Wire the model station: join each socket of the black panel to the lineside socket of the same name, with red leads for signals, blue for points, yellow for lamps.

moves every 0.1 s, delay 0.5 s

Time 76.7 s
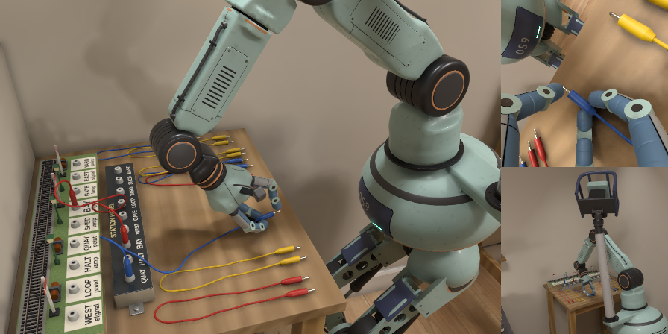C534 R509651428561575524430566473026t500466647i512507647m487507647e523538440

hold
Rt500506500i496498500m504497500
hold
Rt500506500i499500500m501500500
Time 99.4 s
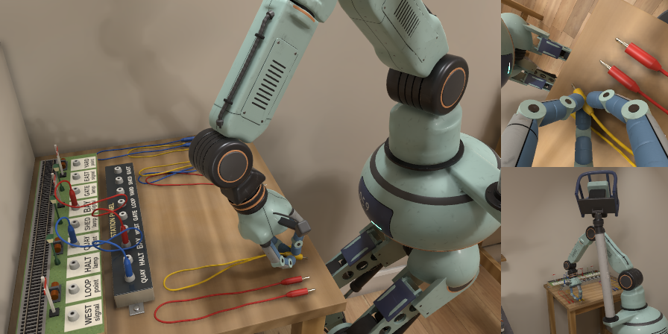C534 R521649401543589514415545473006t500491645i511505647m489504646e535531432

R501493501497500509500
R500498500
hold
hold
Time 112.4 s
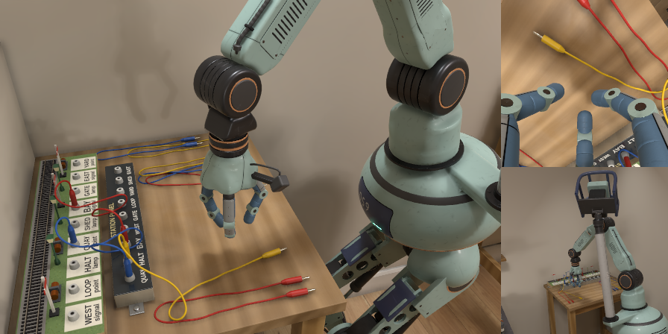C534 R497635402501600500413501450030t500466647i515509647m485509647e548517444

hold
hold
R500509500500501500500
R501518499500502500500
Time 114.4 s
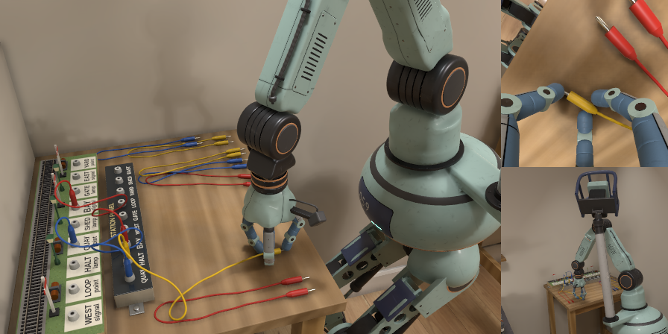C534 R512652405504600502411504455029t500466647i515509647m485509647e546519440

Ri499500500m501499500
Ri498500500m501499500
Rm501499500
hold
Rm501500500
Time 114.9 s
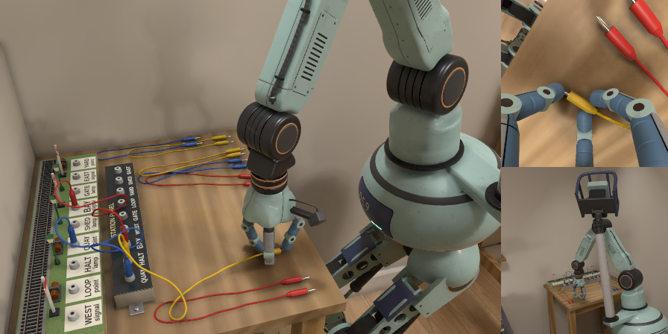C534 R512652405504600502411504455027t500466647i514508647m487508647e546519440

Rm502500500
R500501500501500499500
R499500499504500493500
R498499499507500486500t500499500
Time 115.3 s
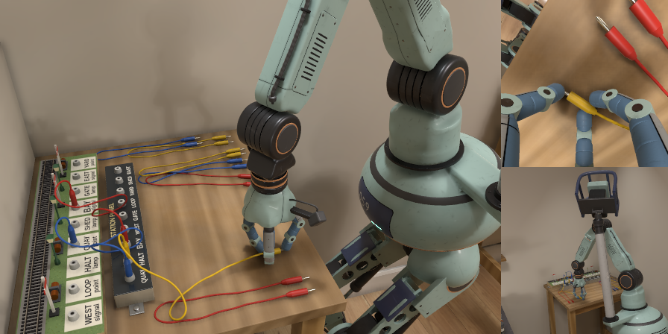C534 R512652405504600502411504454026t500467647i513507647m487507647e546519440

R497499499508500482500
R498500499508500482500m501500500
R498500499509500483500
R498501499509500483500
R498501499509500482500
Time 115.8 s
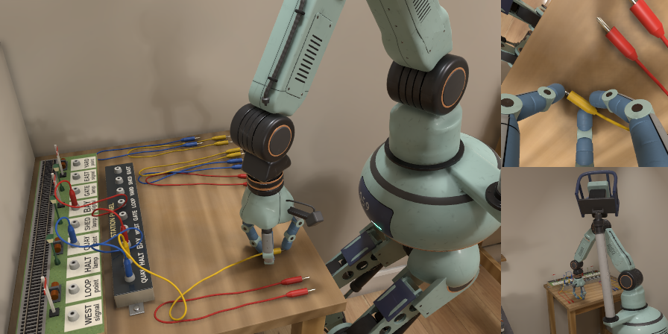C534 R512652405511599506412512455025t500467647i513508647m488507647e544521439

R498501499509500482500
R498502499509500483500
R499502499508500484500
R499501500505500490500
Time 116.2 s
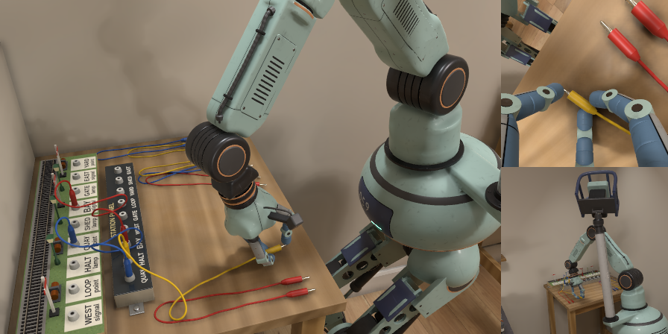C534 R512651405536591519419541458026t500466647i513508647m488507647e535530433

hold
R501500500500500499500
hold
hold
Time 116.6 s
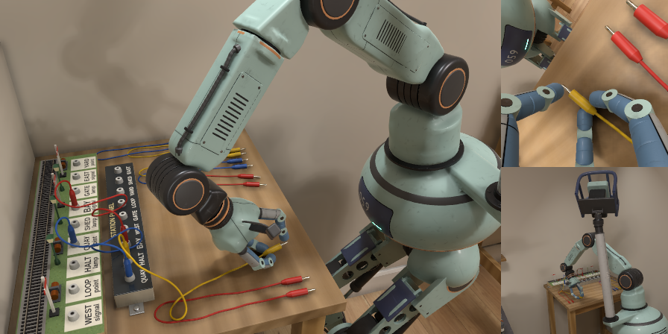C534 R511651405558575530433566466026t500466647i513508647m488507647e526544427

Rt500505500m501499499
hold
Rt500505500
Rt500505500
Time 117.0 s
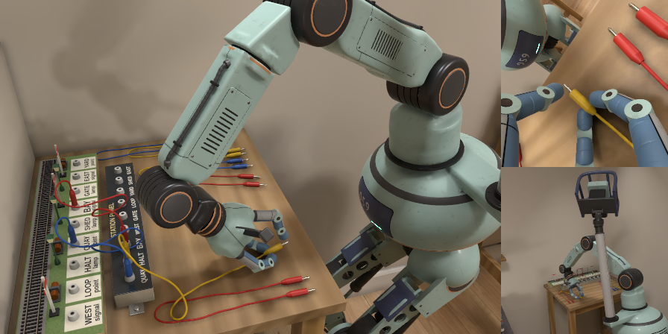C534 R512651405563571532437571468026t500466647i513508647m488507647e523549425

Rt500505500
Rt500505500
Rt500505500
Rt500505500
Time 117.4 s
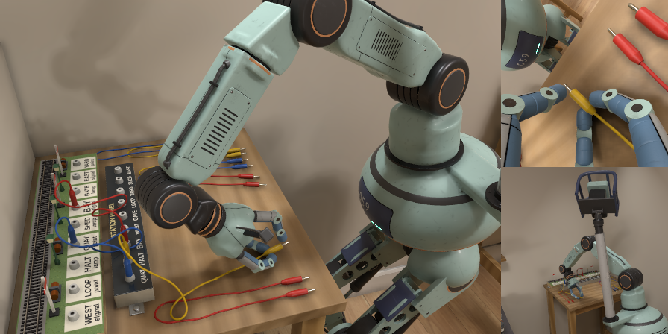C534 R512651405563571532437571468023t500470647i513508647m488506647e522549425

Rt500505500
Rt500505500
Rt500505500
Rt500505500
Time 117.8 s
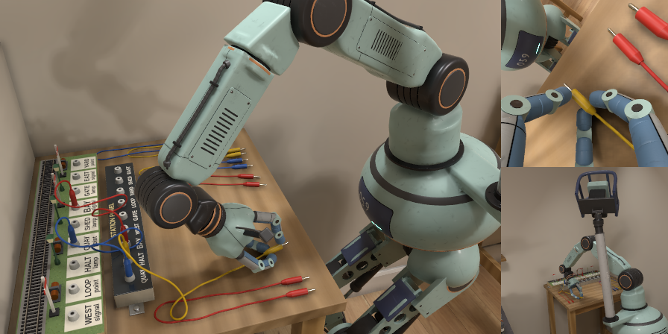C534 R511651405563571532437571468019t500476646i513508647m488506647e522549425

Rt500505500
Rt500505500
Rt500505500
Rt500503498i495497497m505497497
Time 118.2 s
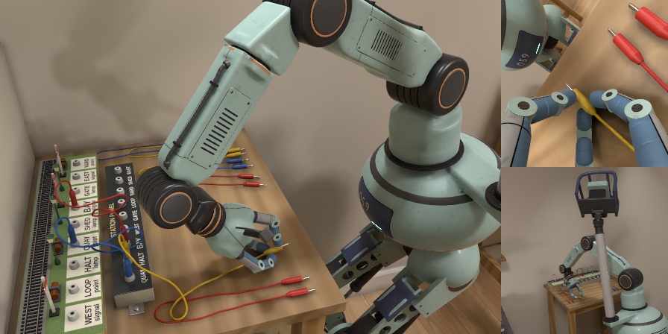C534 R511651405563571532437571468015t500482647i513508647m488506647e522549425

Rt500505496i490494494m510494494
Rt500508495i485491492m514492492
R500500501500500501500i487493493m513494493
R500499501498500504500
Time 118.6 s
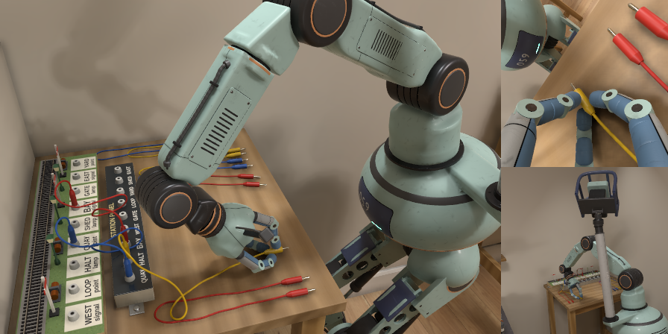C534 R511651405563571532437571468011t500488647i513508647m488506647e522549425

R501498501496500507500
R502497501495500510500
R503497501495500512500
R504496501494500513500
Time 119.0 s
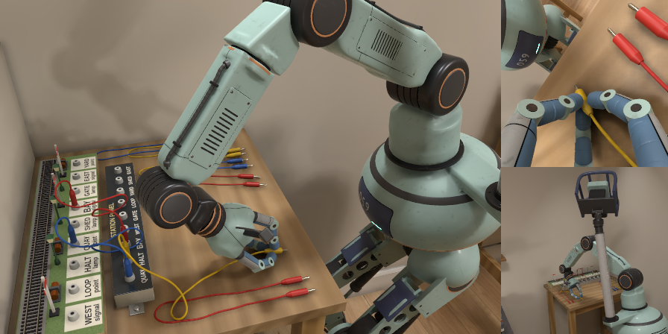C534 R511651405563571532437571468007t500490645i511506646m490504645e522549425

R504494502493500514500
R505493502493500514500
R505491502492500514500
R505488502492500515500
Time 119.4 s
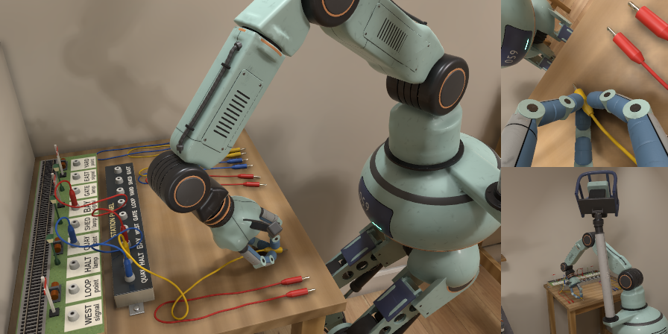C534 R512651405554579528429561464006t500490645i511506646m490504645e526543427

R504486503492500516500
R504486502492500517500
R503487501493500515500
R502491500495500509500
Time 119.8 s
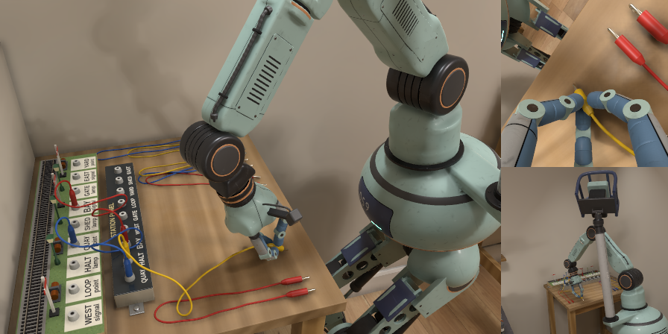C534 R513649406539590520420544459006t500490645i511506646m490504646e535530433

hold
Rt500506497i487494493m514496493
hold
R498499500500500501500
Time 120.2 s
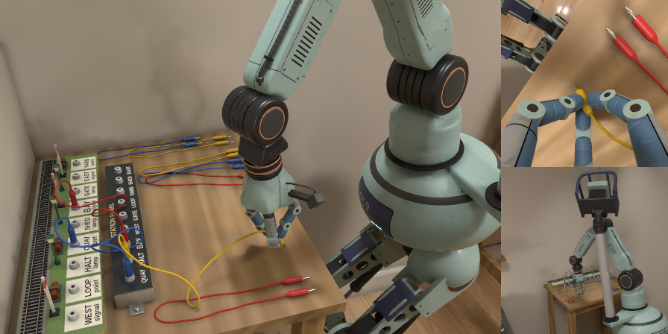C534 R514643406513599506412514455006t500490645i511506646m490504646e547518442

R486493499499501503500
R472485498498503505500
R462479497497504508500
R457476495497505509500
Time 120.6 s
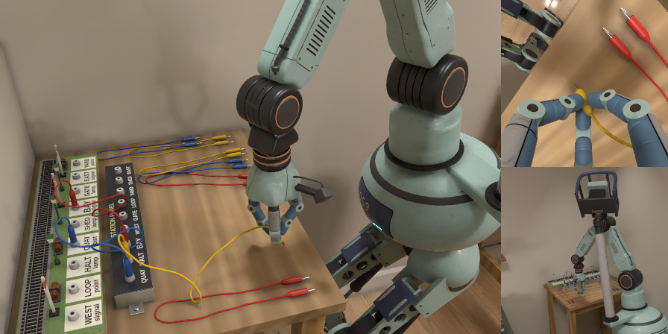C534 R515642406508600503411509455006t500490645i511506646m490504646e551515445

R455475495496505509500
R454475495496505510500
R453476495497505511500
R453478494497505511500
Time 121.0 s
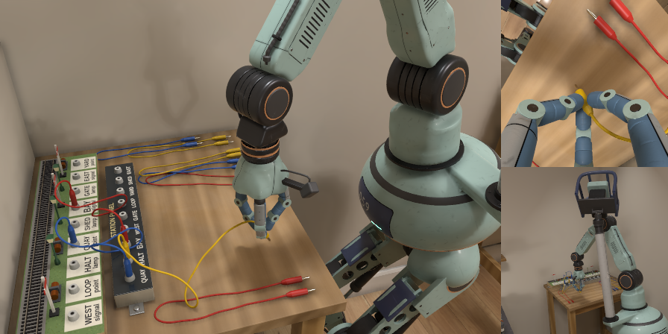C534 R506637405502600501410502457006t500490645i511506646m490504646e551515446

R452483493497505510500
R452487492497505510500
R450491490497505511500
R449495489498505511500t500505497i486494492
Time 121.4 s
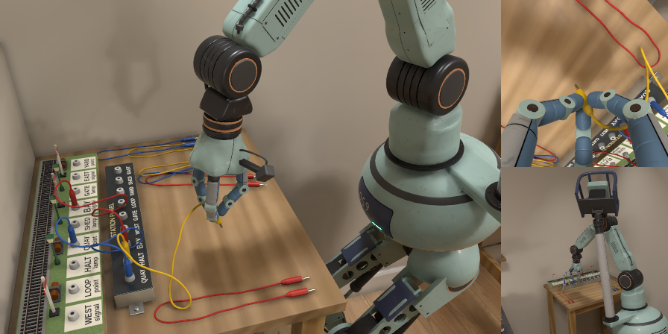C534 R486626403488599496407487464006t500490645i511506646m490504646e551514448

R450499488498505511500
R451502487498504510500
R452507488498503507500i486495492
R455514489499502505500
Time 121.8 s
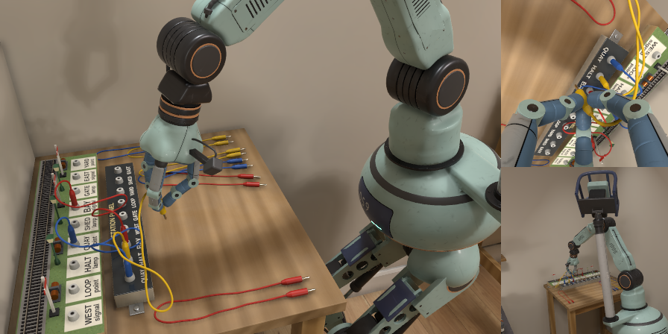C534 R464619399473596493408472472006t500490645i511506646m490504646e546517446

R470523492
R485529496
R495526499t500507497i487493493m513494493
R500520500
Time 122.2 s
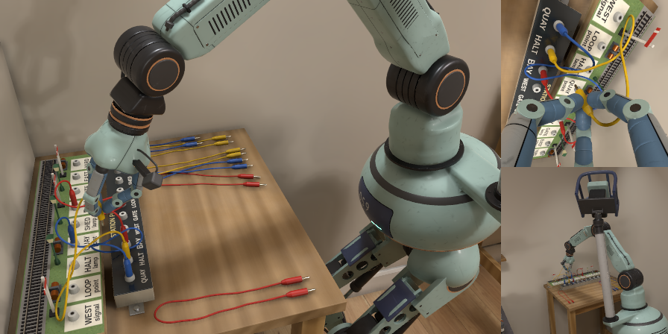C534 R441619393460591492411459480006t500490645i511505646m490504646e536526441

R501512500
Rt500507496
hold
hold
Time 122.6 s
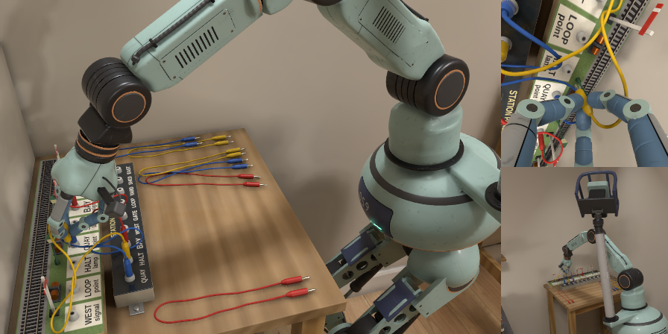C534 R430627390457590492412456481006t500490645i511506646m490504646e526537436

R500503500500500499500
R501506500500500498500
R500506499
R500505500
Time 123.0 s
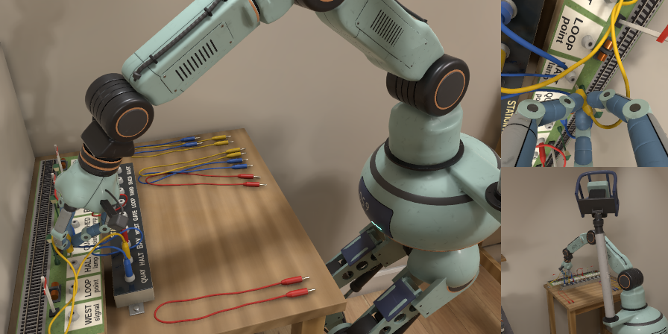C534 R430633391457590492412456481006t500490645i511505646m490504646e524539435

R500503500
R499502501
R498502501
hold
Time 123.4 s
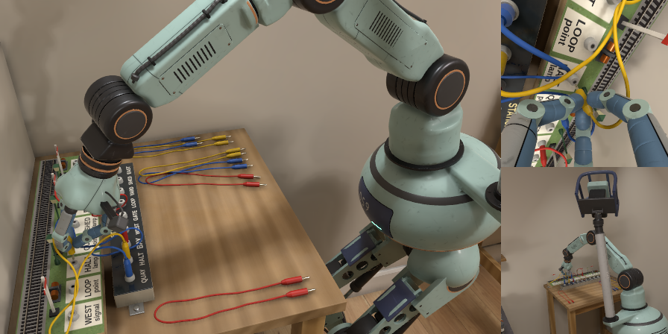C534 R430634390458590492412457481006t500490645i511505646m490504646e524540435

R500502500
R501503500
hold
hold
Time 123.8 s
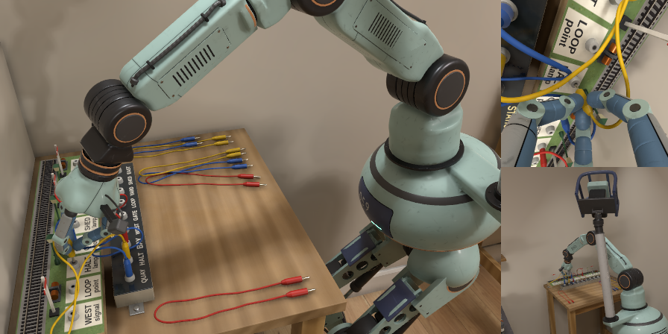C534 R430636391458590492412457481006t500490645i511505646m490504646e523541435

hold
R500502500
R500504500
R500506500
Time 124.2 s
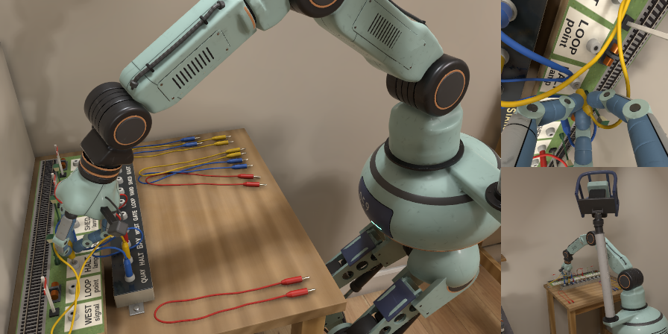C534 R430636391458590492412457481006t500490645i511505646m490504646e523541435

R500506500
R500505500
hold
hold
R500501500
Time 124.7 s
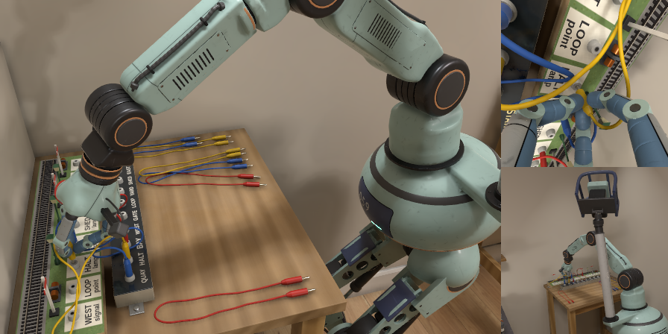C534 R430637391458590492412457481006t500490645i511505646m490504646e523541435

R499500500500500498500t500504498i490495495m510496495
R498498500501503493500t500498500i497499498m503501498
R498496500501505488500t500494502i502502501m497504501
R498494499501506486500t500494502i503503501m496505501
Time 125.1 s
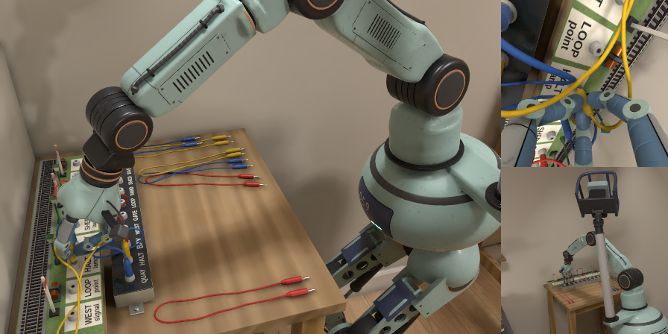C534 R430638391458590492412457481006t500491645i511505646m490504646e522542434

R498493499501506486500t500495502i503504501m496504501
R497494499502506486500
R497495499502506486500t500499500i501501500m499500500
R499498499501504491500
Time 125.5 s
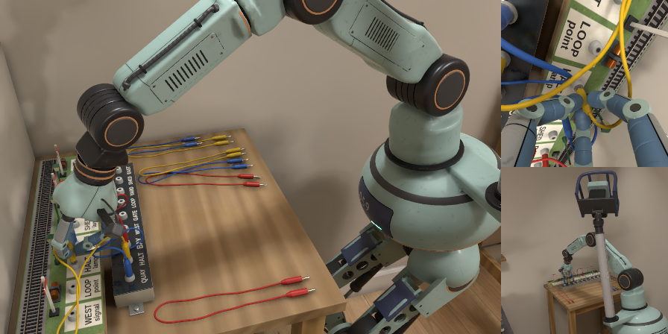C534 R429638391464593494408464483008t500489645i512505646m489504646e521544434

hold
R501499500
hold
hold
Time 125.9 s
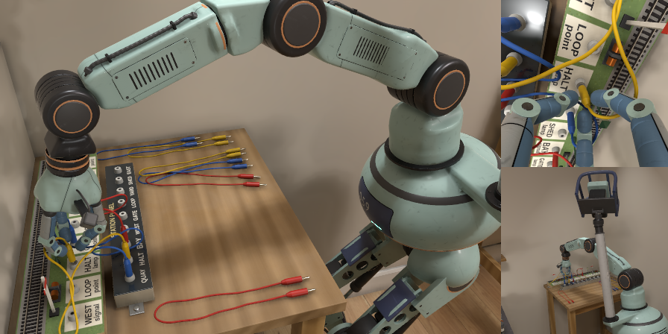C534 R429635390485599499402485491017t500483647i514509647m485509647e515555432

hold
R500498500t500505500i495498500m505498500
R500497500
Rt500505500i495497500m505498500
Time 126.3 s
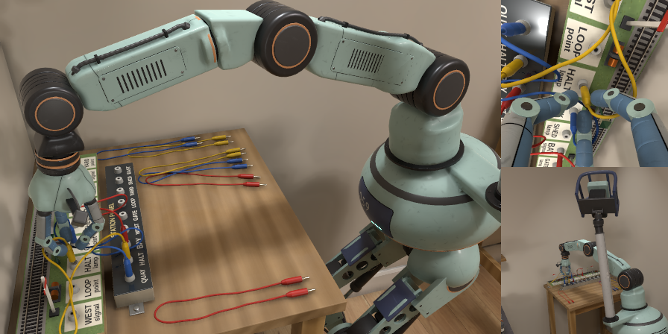C534 R429635390490599500401490494017t500483647i514508647m485508647e512563431

Rt500504498i495497497m505497497
R500503500t500516491i480488486m520488486
R500506500t500526483i469482473m531482473
R500507500t500520488i473485479m527485479
R500510500t500515491i479489485m522488485
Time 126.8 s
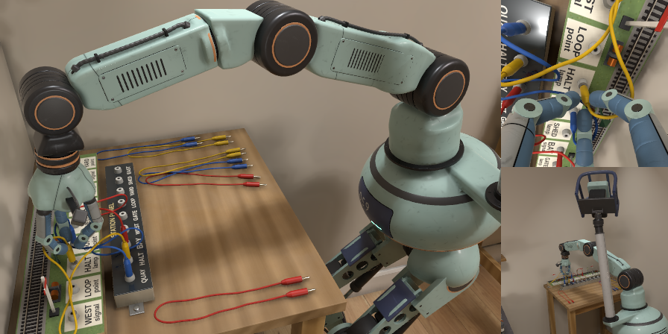C534 R429634390490599500401490494013t500485647i513507647m487508647e512563431

R500512500t500511494i484491489m517490489
R500514501t500507496i489494493m512493493
R500514500t500503499i494497497m507496497
R500516500t500501500i496499499m505498498
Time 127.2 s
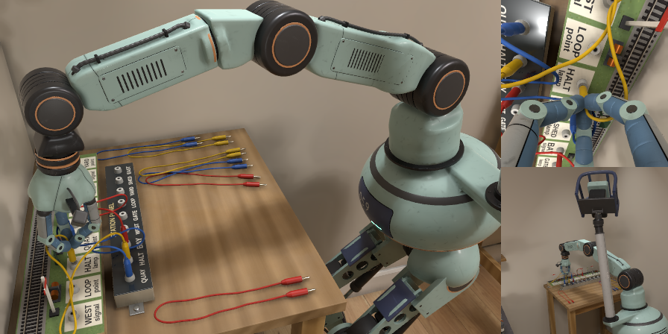C534 R429634390489599500401489494000t500493644i506503644m492504644e512563431

Ri495498498m505497498
Rt500502499i493497497m507496497
Rt500504498i491497496m509495496
R500512501t500505498i490496495m510495495
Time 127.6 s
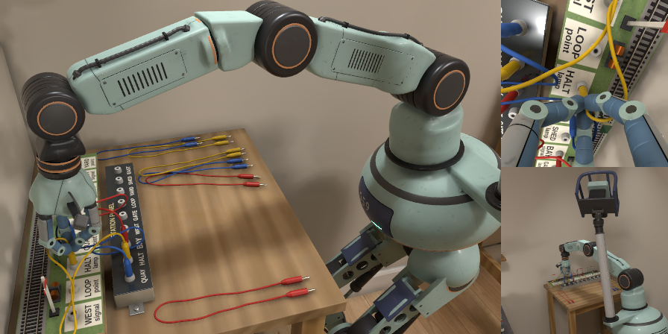C534 R429636390489599499401489494000t500493644i507503644m492504645e512563430

Rt500506498i489496495m511495495
Rt500506497i488495494m512494494
R499511500t500506497
R500506500t500503498i491497496m509496496
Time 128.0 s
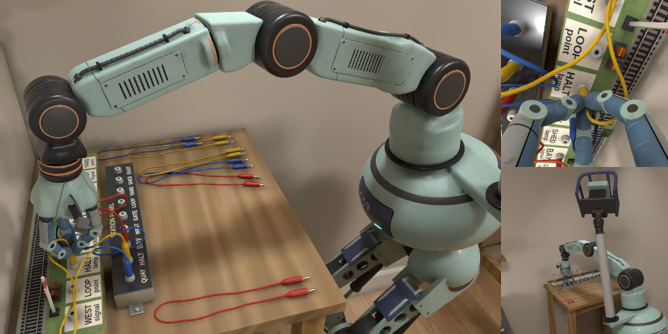C534 R429637390489599499401489494002t500492645i509503645m491504645e512563430

R500500500t500497501i499501500m502500500
R500493500t500492502i504504501m497503501
R500487501t500492502i505505501m496503501
R500489501i505505501m495503501
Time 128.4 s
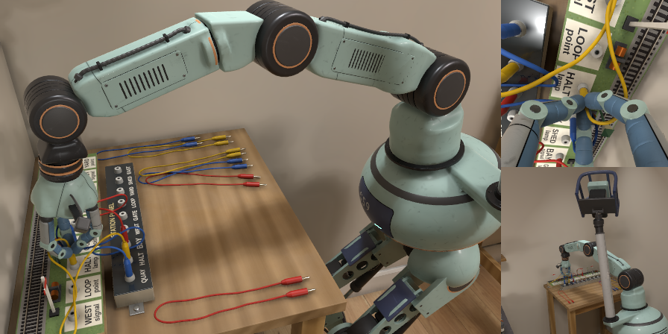C534 R429637390489599499401489494002t500493644i509503645m491505645e512563430

Rm497502500
Ri502502501
hold
Rt500489500i501500500m499501500
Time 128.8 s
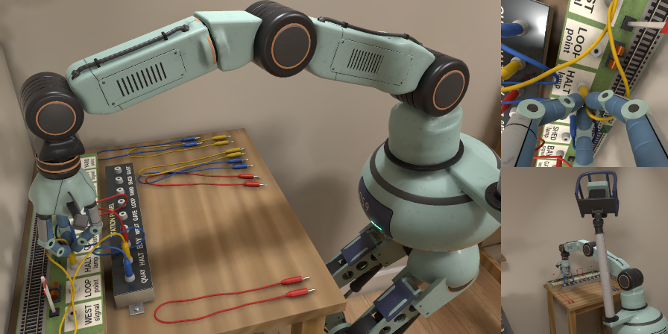C534 R429636390490599500401490494005t500490645i510504646m490505646e512563430

Rt500482500
hold
hold
hold
